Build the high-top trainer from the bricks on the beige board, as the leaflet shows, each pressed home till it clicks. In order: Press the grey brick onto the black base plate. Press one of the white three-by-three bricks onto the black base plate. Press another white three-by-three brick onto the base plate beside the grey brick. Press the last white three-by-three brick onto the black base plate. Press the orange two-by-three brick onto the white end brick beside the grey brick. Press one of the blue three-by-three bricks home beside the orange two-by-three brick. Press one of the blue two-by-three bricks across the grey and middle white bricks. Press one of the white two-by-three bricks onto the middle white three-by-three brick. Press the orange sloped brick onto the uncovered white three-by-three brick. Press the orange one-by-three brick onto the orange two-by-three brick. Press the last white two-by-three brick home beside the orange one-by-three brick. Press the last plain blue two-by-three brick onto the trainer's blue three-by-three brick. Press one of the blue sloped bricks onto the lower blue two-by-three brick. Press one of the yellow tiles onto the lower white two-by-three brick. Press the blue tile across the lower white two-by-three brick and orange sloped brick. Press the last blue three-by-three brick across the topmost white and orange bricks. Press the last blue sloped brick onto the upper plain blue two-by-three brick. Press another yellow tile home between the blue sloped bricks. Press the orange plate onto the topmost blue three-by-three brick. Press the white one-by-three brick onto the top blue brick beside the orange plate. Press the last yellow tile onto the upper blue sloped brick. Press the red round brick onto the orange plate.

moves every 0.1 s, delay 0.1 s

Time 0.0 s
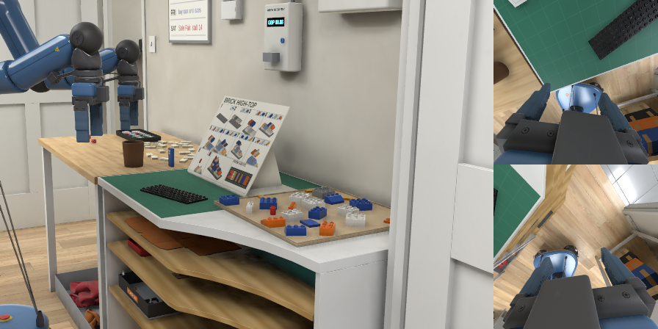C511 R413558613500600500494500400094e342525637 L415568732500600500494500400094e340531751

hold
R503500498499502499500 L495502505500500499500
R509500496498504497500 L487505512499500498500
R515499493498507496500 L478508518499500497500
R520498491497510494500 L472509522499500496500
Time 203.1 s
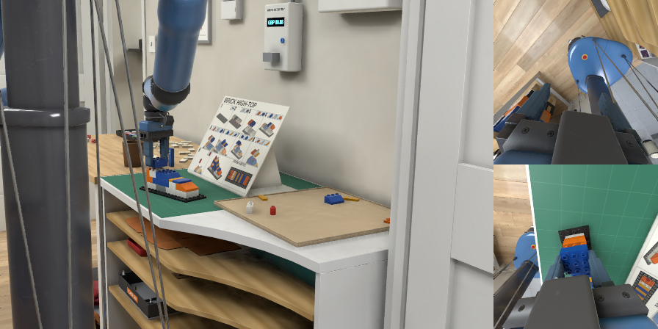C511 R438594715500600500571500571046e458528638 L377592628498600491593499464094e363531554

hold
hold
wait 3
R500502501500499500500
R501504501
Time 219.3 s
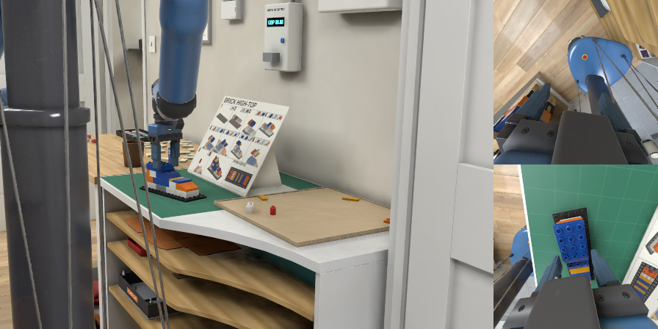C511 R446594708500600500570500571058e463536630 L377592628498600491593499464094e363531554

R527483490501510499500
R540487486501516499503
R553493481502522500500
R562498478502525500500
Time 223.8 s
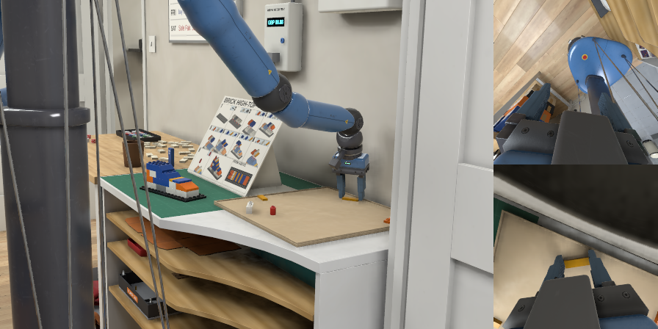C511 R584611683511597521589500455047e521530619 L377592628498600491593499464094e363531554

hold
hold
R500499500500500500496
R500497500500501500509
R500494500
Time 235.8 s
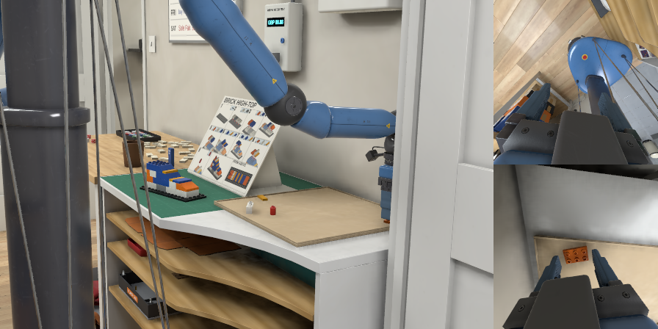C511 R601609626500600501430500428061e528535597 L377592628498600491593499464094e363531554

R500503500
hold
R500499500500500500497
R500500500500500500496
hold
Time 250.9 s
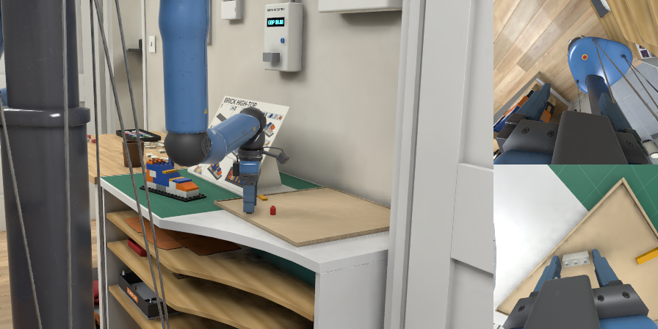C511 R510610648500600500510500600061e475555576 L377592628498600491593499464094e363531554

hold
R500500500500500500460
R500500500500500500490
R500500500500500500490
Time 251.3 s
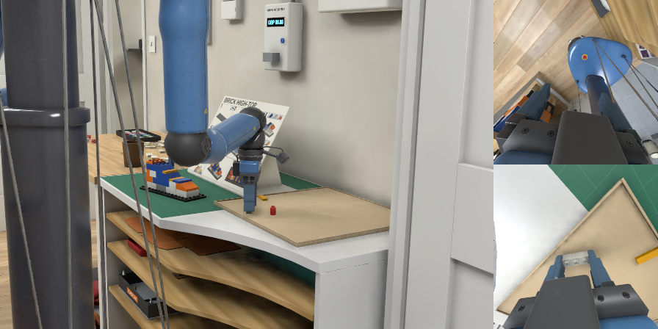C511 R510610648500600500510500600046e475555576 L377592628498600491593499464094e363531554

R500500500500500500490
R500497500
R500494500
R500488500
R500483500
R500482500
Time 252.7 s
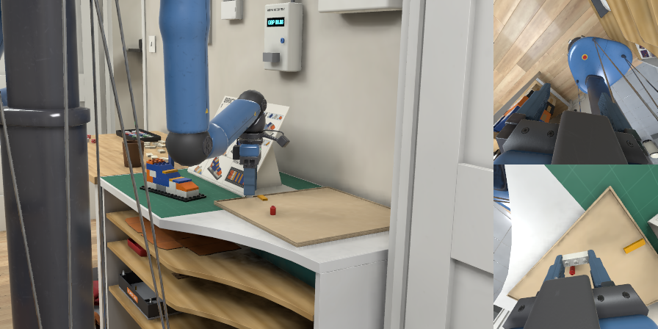C511 R509599649500600500510500599046e476555577 L377592628498600491593499464094e363531554

R480494520500506500500
R471492530500509500500
R463490537500511500500
R458488542500512501500
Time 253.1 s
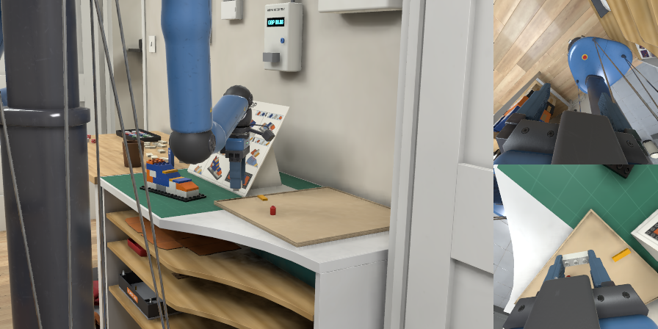C511 R497596660501600500523500597046e477555585 L377592628498600492593499464094e363531554

R456487544500513501500
R455487544501513501500
R455487544501513501500
R456487544500513501500
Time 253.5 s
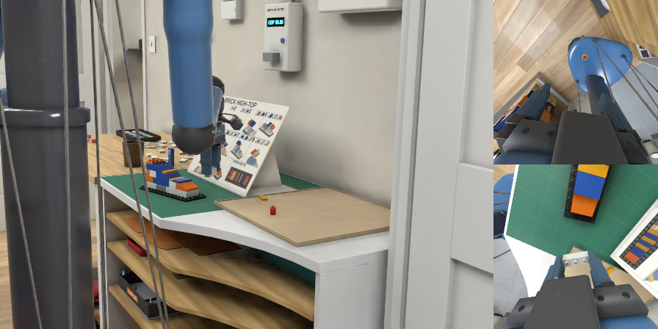C511 R477590679500600500541500591046e476551602 L377592628498600491593499464094e363531554

R456487544500513500500
R455487544501513500500
R455487544501513501500
R457489543501513501500
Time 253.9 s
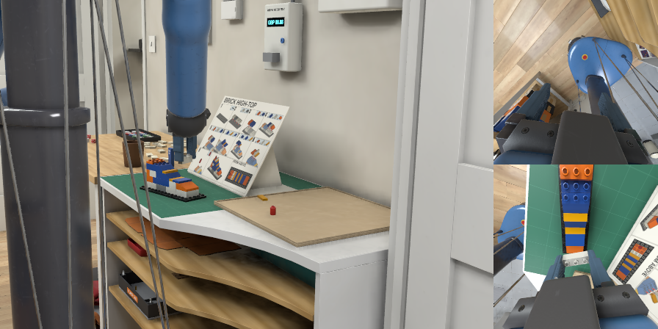C511 R460585696501600500556500583046e471546616 L377592628498600491593499464094e363531554

R463493538501511501500
R470499531501509500500
R480506521500506500500
R489511512500504501500
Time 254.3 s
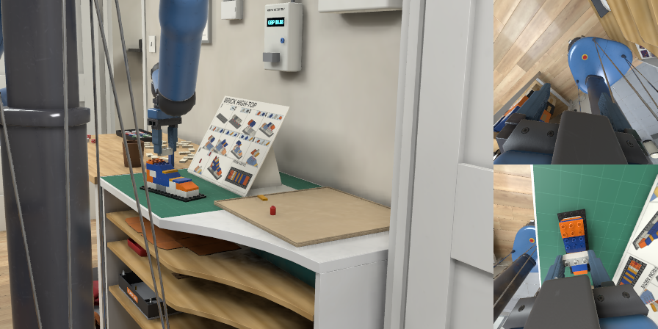C511 R443584711501600500569500572046e462533634 L377592628498600491593499464094e363531554

R495511505501502501500
R499508502
R501504500
hold
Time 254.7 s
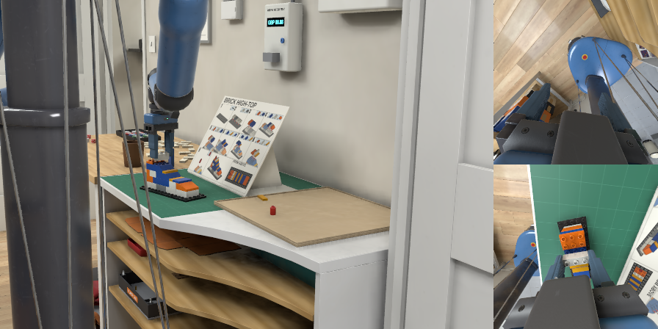C511 R442588713500600500570500571046e461532635 L377592628498600491593499464094e363531554

hold
R500500500
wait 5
R499502501
R497503502
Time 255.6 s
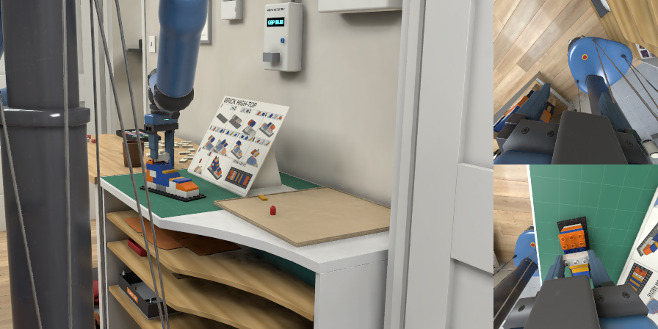C511 R442588713500600500570500571046e461532635 L377592628498600491593499464094e363531554

R497503502499500499500
R499503501
R499502501500500500500
R499501501
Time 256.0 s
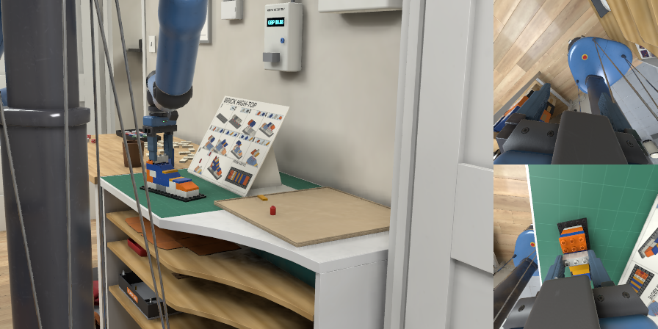C511 R441590714501600499570500571046e460531636 L377592628498600491593499464094e363531554

R499500501
R500501500
R500502500
R500503500
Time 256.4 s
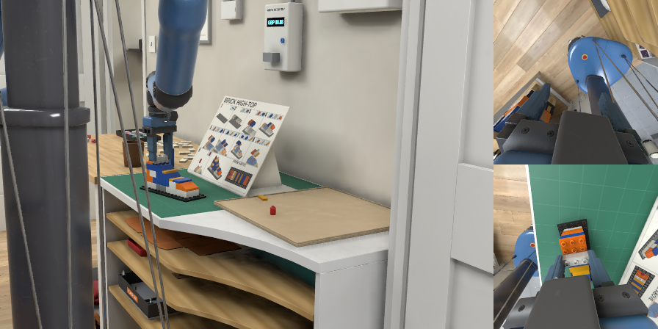C511 R441590714500600500570500571046e460530636 L377592628498600491593499464094e363531554

hold
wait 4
R500503500
R500505500
R500507500
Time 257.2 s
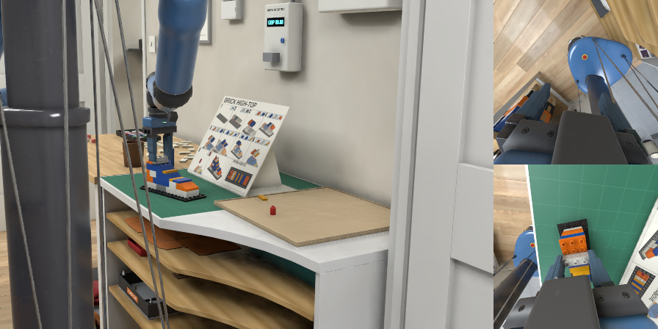C511 R441591714500600500570500571046e460530637 L377592628498600492593499464094e363531554

R500508500
R500508500
R500510500
hold
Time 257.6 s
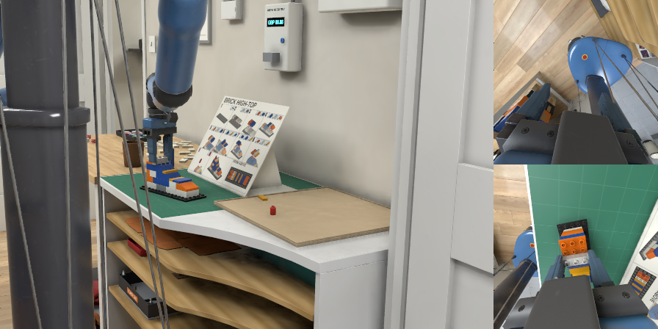C511 R441591714500600500570500571046e460530637 L377592627498600492593499464094e363531554

hold
hold
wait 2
R500504500
R500499500500500500512
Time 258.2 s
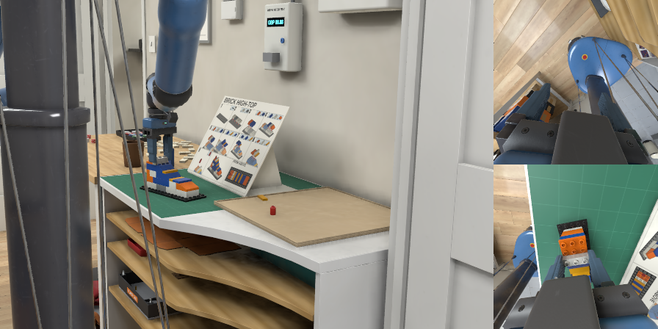C511 R441591714500600500570500571046e460530637 L377592627498600492593499464094e363532554

R500498500
hold
hold
hold
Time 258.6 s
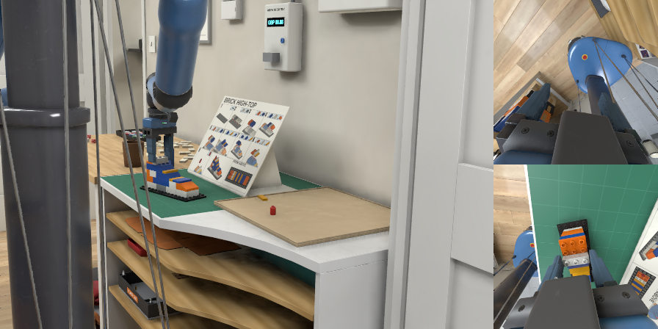C511 R441591714501600500570500571058e460531636 L377592628498600491593499464094e363532554

hold
hold
R500496500
R500491500
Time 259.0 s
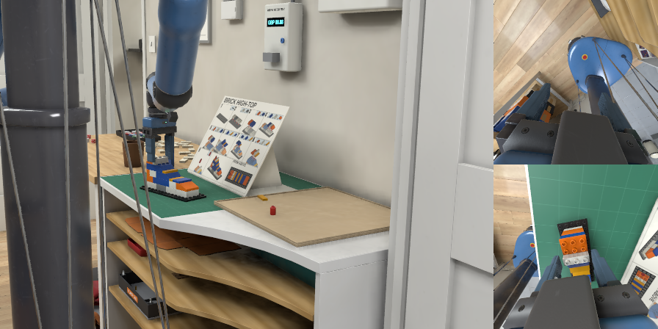C511 R441590714500600500570500571058e460531636 L377592628498600491593499464094e363531554

R501483499
R503477498
R512479495500502500500
R523484491500504500470
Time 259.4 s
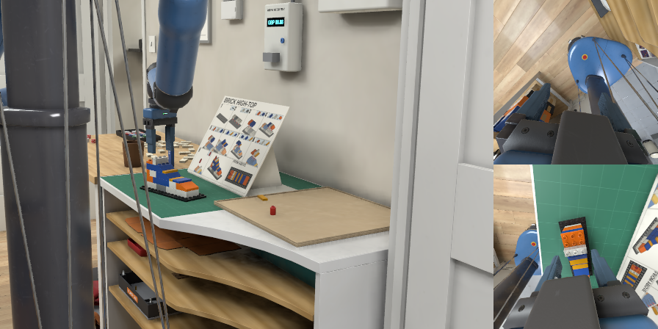C511 R442582713500600500571500571058e460531636 L377592628498600491593499464094e363531554

R537493484500506500500
R549502479500509500500
R557509476499510500500
R561512474499511500500
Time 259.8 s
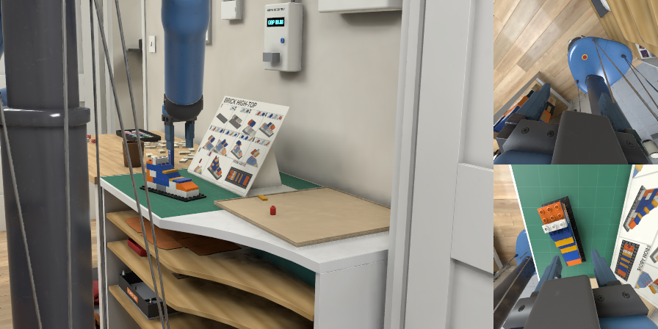C511 R463581705500600500579500561044e471539627 L377592628498600491593498464094e363531554

R562513473500511500500
R562513473500511500500
R562513474500511499500
R562513474500511499500
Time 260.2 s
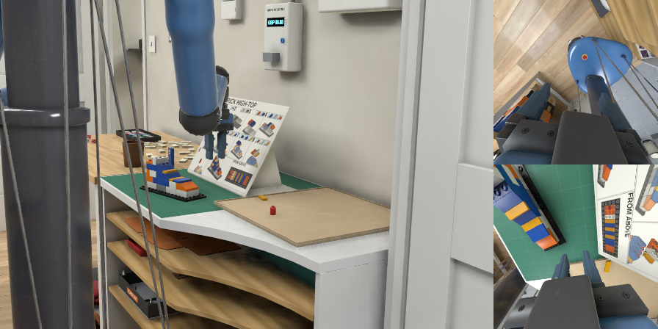C511 R491587694500600501588500547028e481546616 L377592628498600491593498464094e363531554

R560514475499510500500
R555515476499510500500
R544518481500508499500
R531522487500505499500
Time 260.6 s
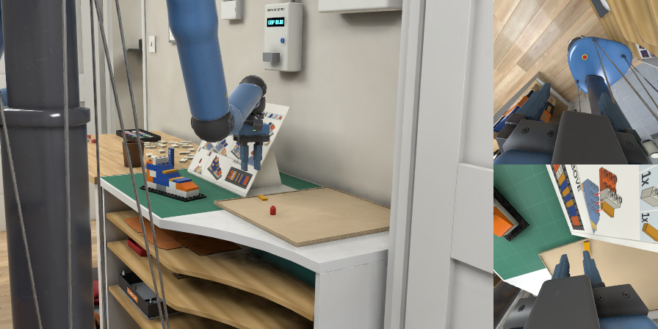C511 R513592685499600500594501534028e487547611 L377592628498600491593499464094e363531554

R518523493500503499500
R507521497
R502516499
R500510500
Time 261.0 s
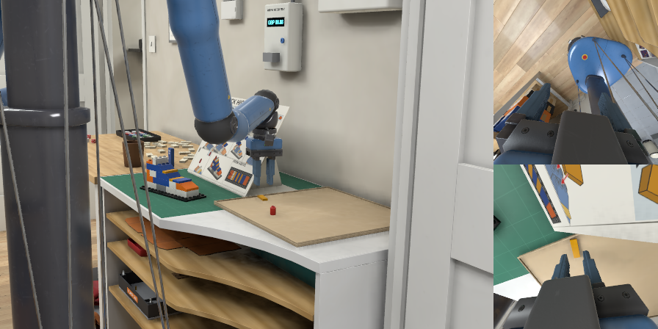C511 R520603682500600500595500531028e489548608 L377592628498600491593499464094e363531554

R500504500
hold
R500500500
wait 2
R499503501
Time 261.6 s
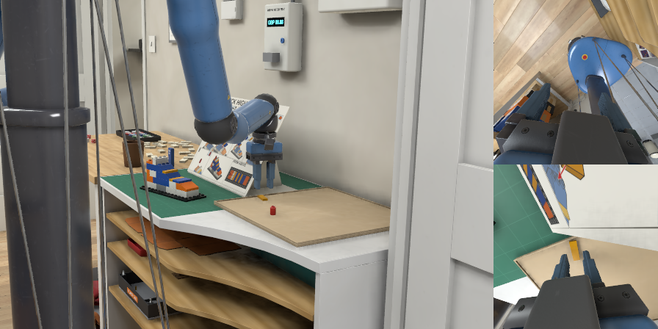C511 R520604682500600500595500531028e489548608 L377592628498600491593499464094e363531554

R498507501
R498513501
R499516501
R500513500
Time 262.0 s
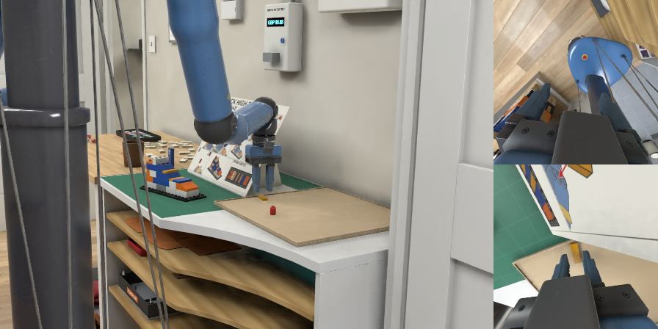C511 R519608682500600500595500531028e489548608 L377592628498600491593499464094e363531554

R500508500
R500504500
hold
hold
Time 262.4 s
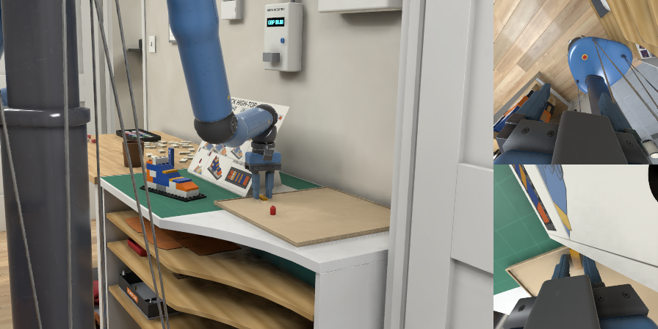C511 R519612682500600500595500531028e489548608 L377592628498600491593499464094e363531554

R500499500500499500497
R500500500500499500496
R500500500500500500500
hold
R500499500500500500497
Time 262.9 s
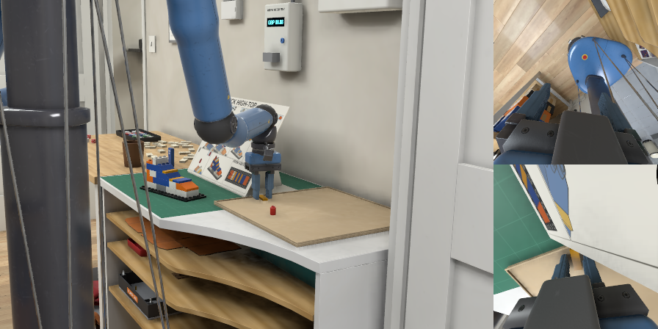C511 R519612682500600500595500532024e489548608 L377592628498600491593499464094e363531554

hold
R500500500500500500497
hold
R500500500500500500497
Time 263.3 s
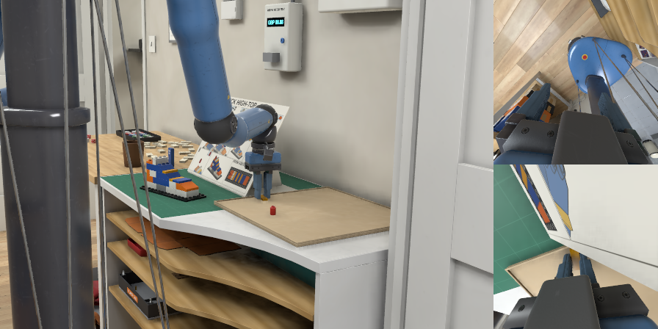C511 R519612682500600500595500532018e489548608 L377592628498600491593499464094e363531554

hold
R500500500500500500497
hold
R500499500
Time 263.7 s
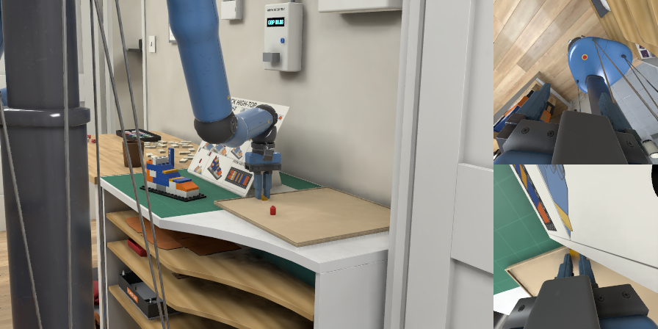C511 R519612682500600500595500532015e489548609 L377592628498600491593499464094e363531554

R500497500500500500496
R500494500500500500509
R500490499
R500487500
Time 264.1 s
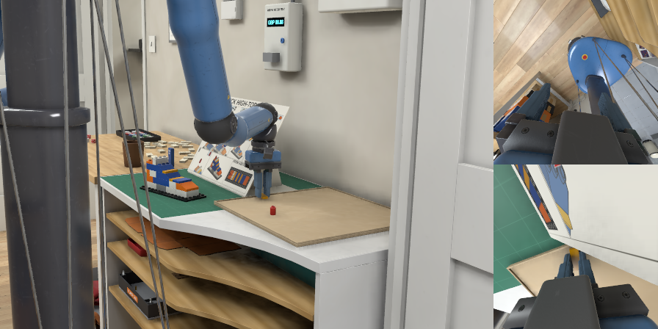C511 R519610682500600500595500532015e489548608 L377592628498600491593499464094e363531554

R500485500
R500485500
R500488500
R500493500
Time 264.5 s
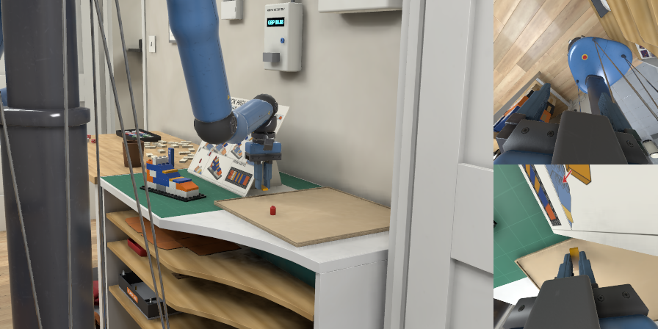C511 R519603682500600500595500532015e489548608 L377592628498600491593499464094e363531554

R500497500
hold
hold
R502503497500500500490
R504506494
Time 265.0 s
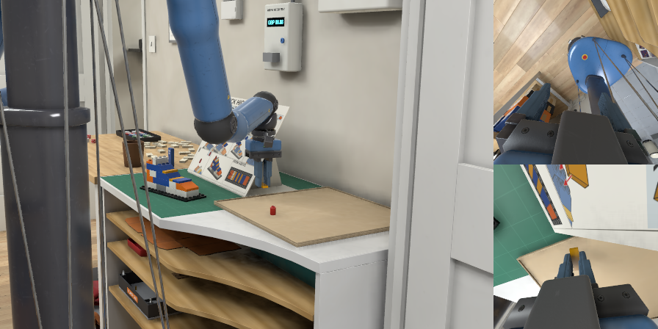C511 R519602682500600500595500532015e489548608 L377592628498600491593499464094e363531554

R504510492500501500500
R504512492
R503511494
R502507497
